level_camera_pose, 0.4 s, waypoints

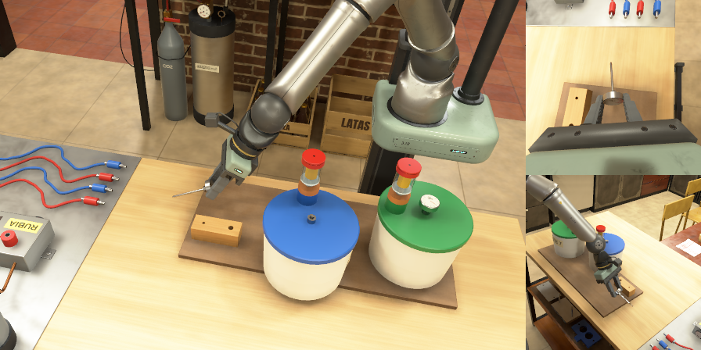R -68 731 745, -51 86 -7, -2 7 100, 34. Base. Camera 803, 4 68 73, 100 -6 0
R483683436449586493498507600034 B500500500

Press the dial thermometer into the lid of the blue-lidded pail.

R487666428450586503558531575025
